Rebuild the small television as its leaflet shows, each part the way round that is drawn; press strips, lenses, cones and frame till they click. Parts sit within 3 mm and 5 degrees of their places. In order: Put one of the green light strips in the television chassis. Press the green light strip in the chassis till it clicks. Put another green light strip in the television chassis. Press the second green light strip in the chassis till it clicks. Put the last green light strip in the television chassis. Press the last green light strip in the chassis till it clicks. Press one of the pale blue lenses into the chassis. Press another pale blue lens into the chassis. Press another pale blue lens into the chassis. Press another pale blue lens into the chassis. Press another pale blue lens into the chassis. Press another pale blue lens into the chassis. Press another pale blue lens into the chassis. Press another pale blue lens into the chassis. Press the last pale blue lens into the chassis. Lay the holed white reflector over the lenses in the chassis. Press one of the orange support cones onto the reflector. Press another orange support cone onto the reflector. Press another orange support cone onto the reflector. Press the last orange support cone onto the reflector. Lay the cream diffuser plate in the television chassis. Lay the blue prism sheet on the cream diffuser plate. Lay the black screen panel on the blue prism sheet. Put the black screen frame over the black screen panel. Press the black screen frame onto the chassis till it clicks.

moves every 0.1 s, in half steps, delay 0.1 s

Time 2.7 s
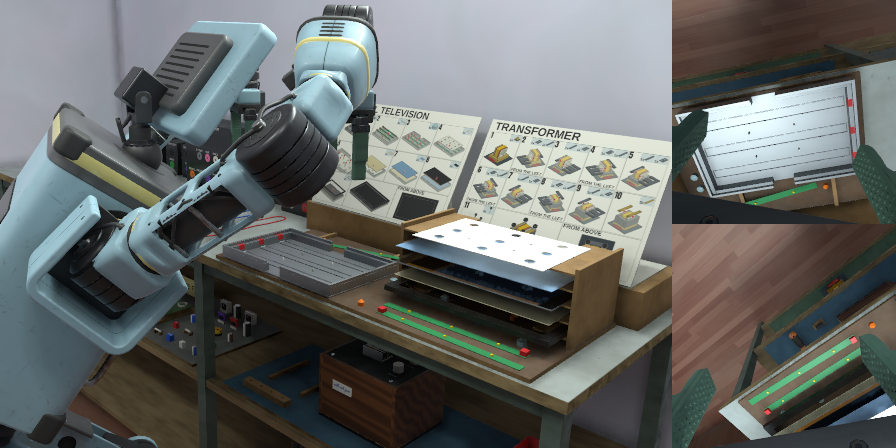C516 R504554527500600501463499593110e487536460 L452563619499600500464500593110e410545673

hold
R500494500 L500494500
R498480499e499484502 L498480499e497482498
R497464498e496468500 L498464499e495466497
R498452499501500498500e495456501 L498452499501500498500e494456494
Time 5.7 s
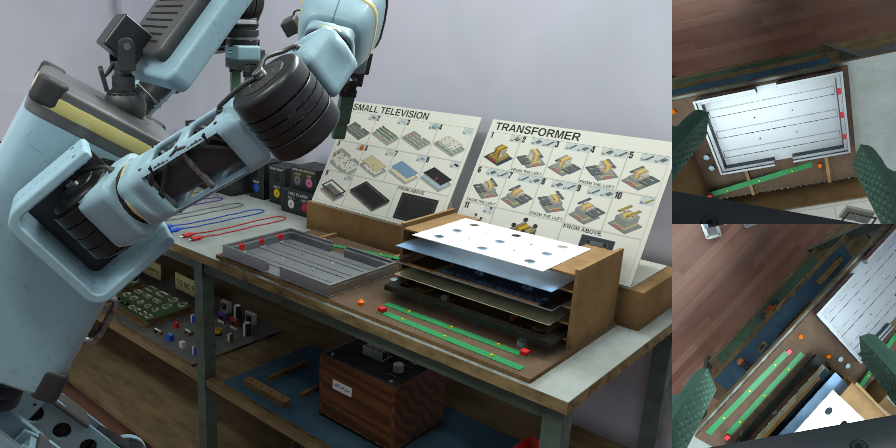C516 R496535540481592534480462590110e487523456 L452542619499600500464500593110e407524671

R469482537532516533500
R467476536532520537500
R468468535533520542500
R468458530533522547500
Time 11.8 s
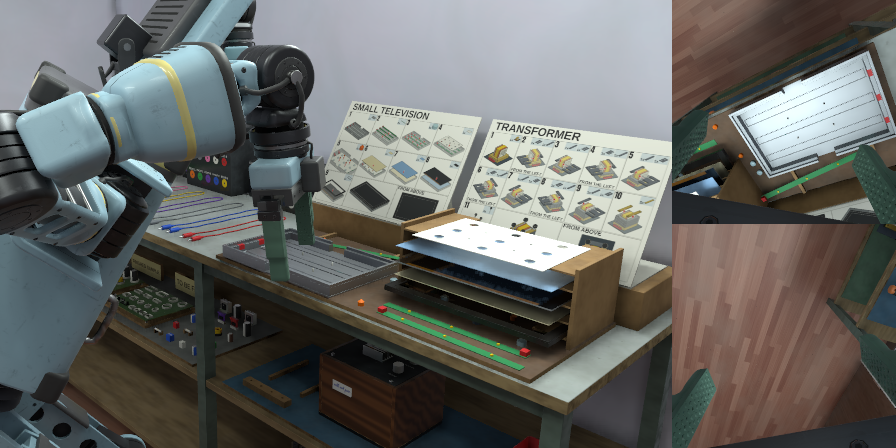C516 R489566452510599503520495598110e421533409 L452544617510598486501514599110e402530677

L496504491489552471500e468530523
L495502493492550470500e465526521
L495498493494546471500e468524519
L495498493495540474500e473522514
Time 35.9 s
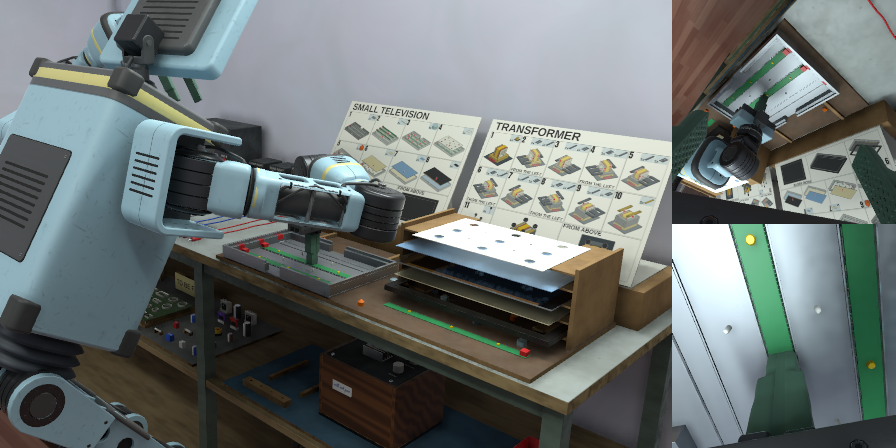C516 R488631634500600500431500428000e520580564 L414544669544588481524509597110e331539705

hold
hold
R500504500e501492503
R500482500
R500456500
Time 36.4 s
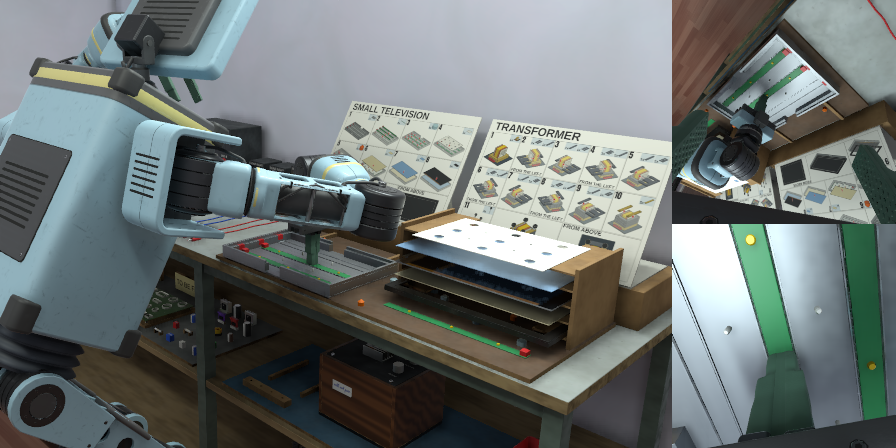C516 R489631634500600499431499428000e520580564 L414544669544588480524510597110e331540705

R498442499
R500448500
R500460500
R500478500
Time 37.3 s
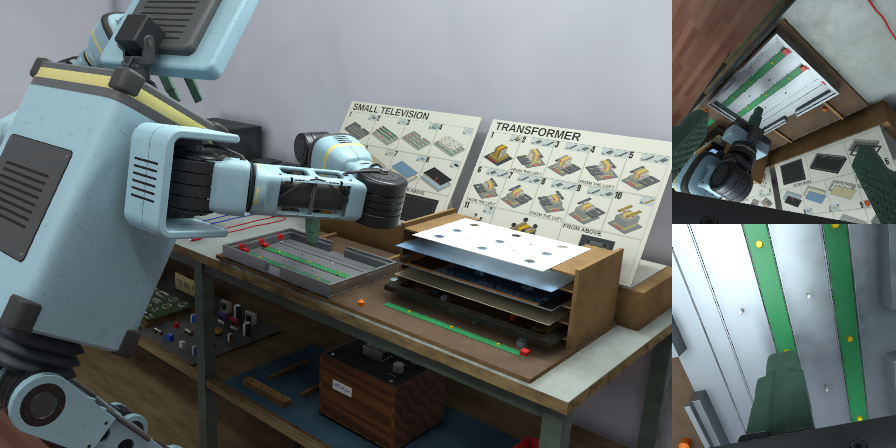C516 R489619634500600499431499428000e521574565 L414544669544588480524510597110e331539705

R501500498 B488489499
B484484499
B480480499
B476476500
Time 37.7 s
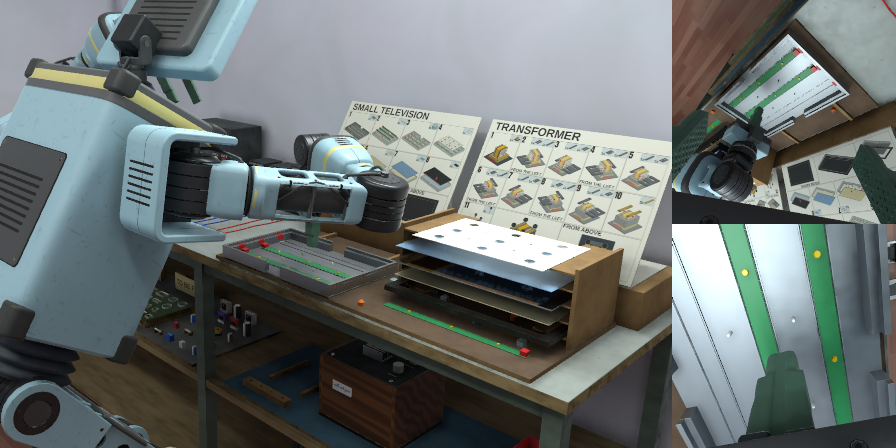C516 R489619625499600499431499428000e521574555 L415544659544588480524510596110e332539696

B473473499
B470470499
B467467499
B465465499
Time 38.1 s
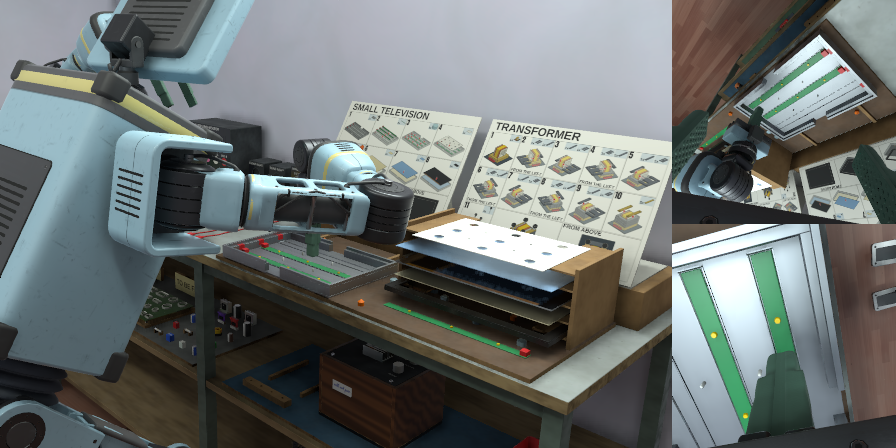C516 R489619609499600499431499428000e522574542 L415544644543588480525510596110e332539683

B463464499
B463463498
B463463498
B463463499
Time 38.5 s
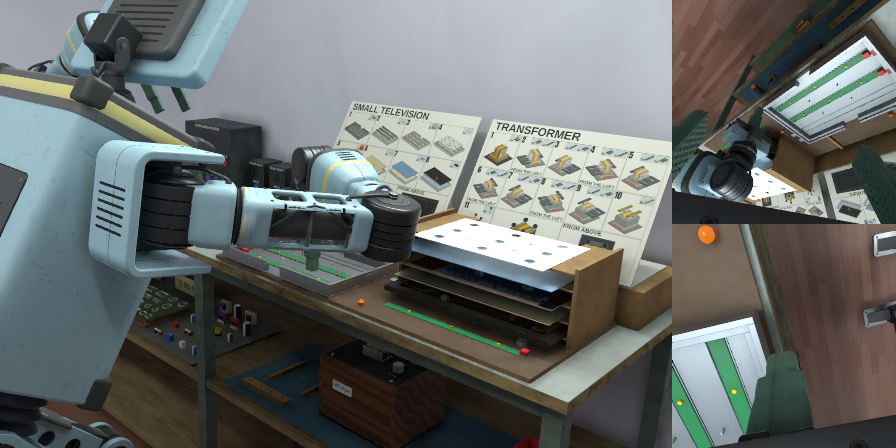C516 R490619583499600499430499428000e522574513 L416544618543588480525510596110e334539655

B464464499
B465465499
B467468499
B470470499
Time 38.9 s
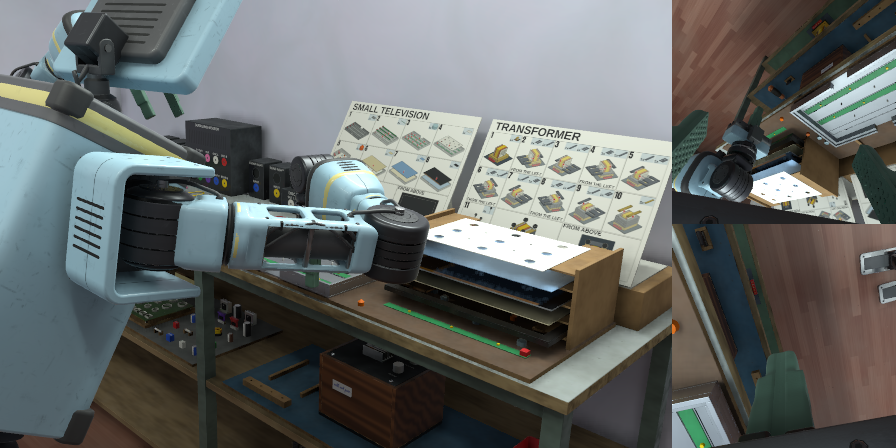C516 R491619563499600499430499429000e522574496 L417544598543588480525509596110e334539639

B473473499
B477477499
B481481499
B485485499
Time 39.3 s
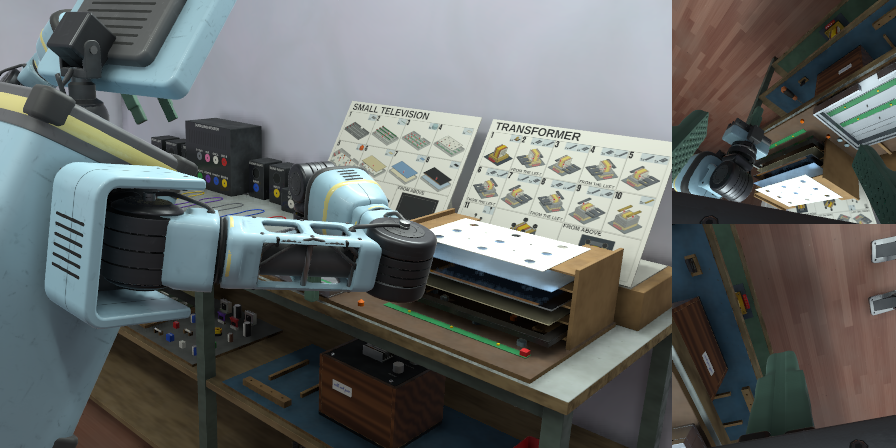C516 R491618545499600499430499429000e523574476 L417544581543588480526509596110e335539619

B489489500
B494494500
hold
hold
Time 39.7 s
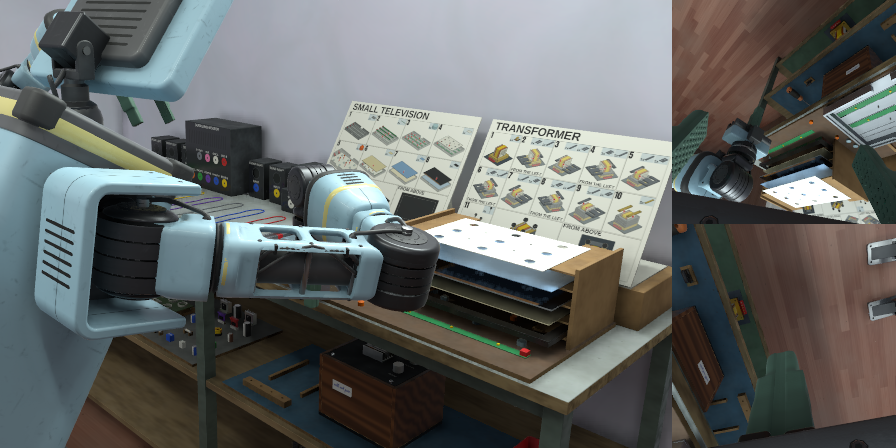C516 R491618541499600499430499429000e523574472 L418544576543588480526509596110e335539615

hold
hold
hold
R512502495513516505525
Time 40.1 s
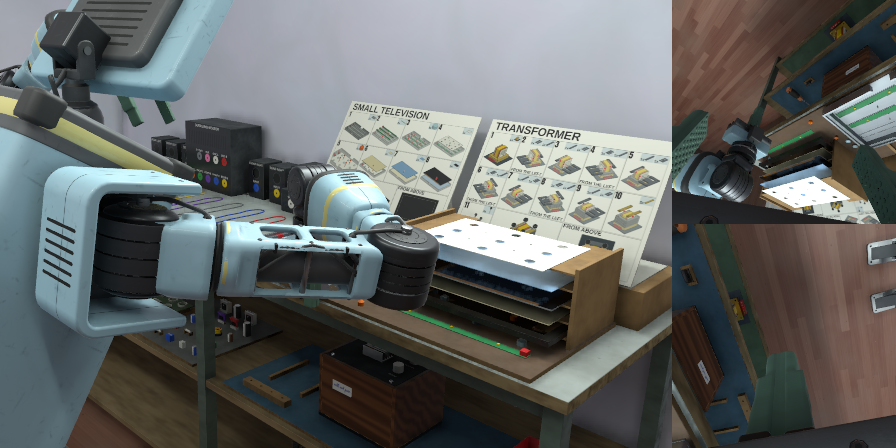C516 R491619541499600499430499429000e523574472 L418544577543588480526510596110e335539615

R525504489526532511500
R534506485531540514500
R535504483535542516500
R537502484536544514500
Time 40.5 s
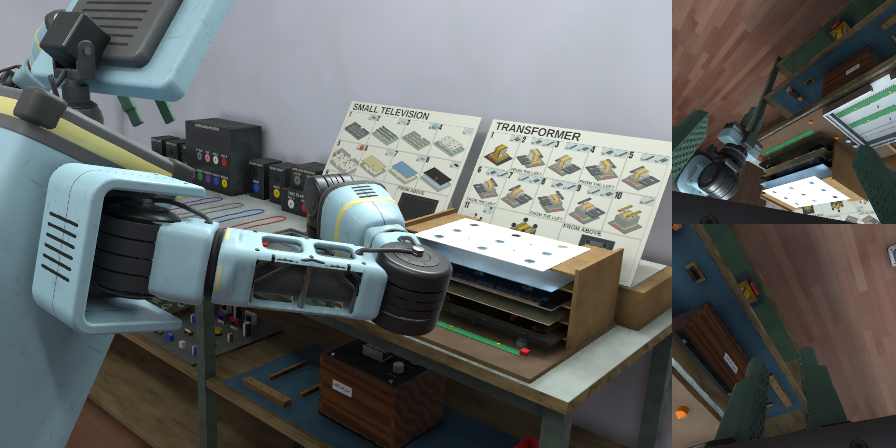C516 R497619539494598519415504448025e525577460 L418544577543588480526510596110e335539615

R539502485537544512500
R540502486538542511500
R541502485537542508500
R542500483536544505500
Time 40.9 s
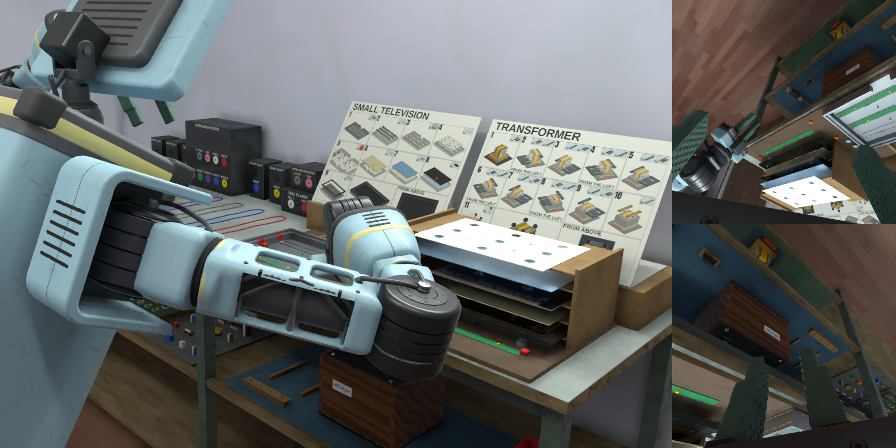C516 R505620536496588547402506480025e524580438 L418544577543588480526510596110e335540615

R545500482538544502500
R545500482538542499500
R546500481537544496500
R549500480538544494500
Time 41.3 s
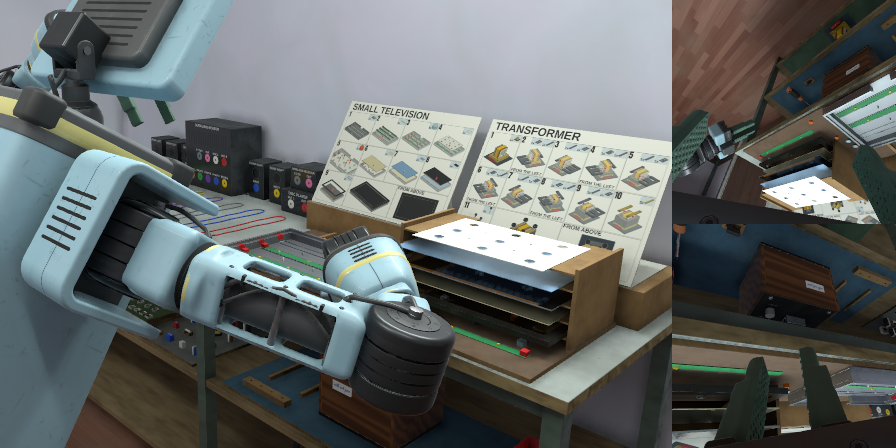C516 R515620532515572567401506515025e520581421 L418544577543588480526510596110e335540615

R548498477538544490500
R548498477537544489500
R545496478537542489500e483520481
R542496480532536489500
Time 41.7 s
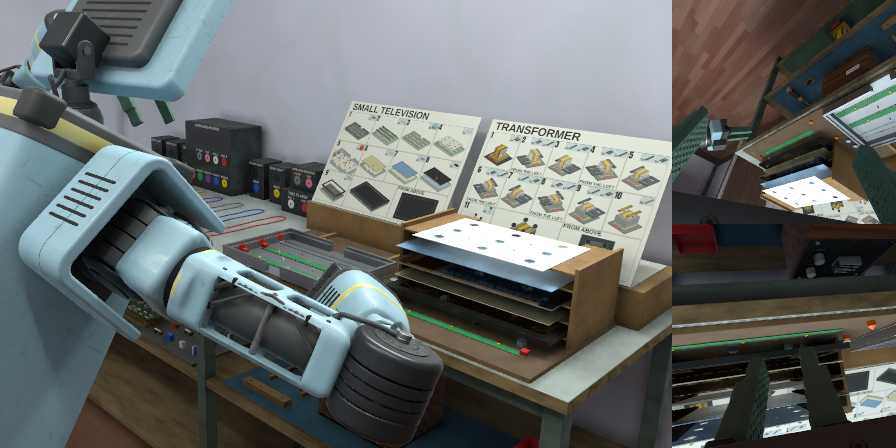C516 R527620527546547575414503551025e514585410 L418544577543588480526510596110e335539615

R533496482526530492500
R518498489515518495500
R506498497
hold
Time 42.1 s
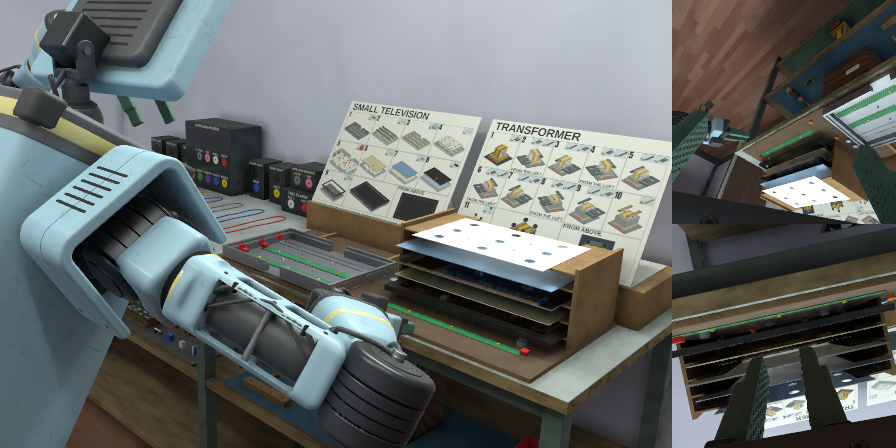C516 R531619524559536572422499563025e512588409 L418544577543588480526510596110e335539615

hold
B501500500
B509500500
B524498500
B539496501
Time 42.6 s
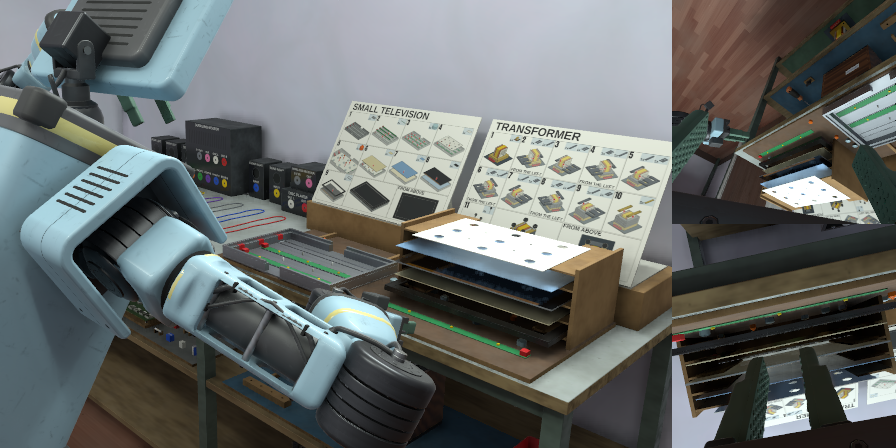C516 R532619525559536573422500563025e513588410 L418544577543588480526509596110e336539616

B549495501
B553495501
B549496500
B538497500
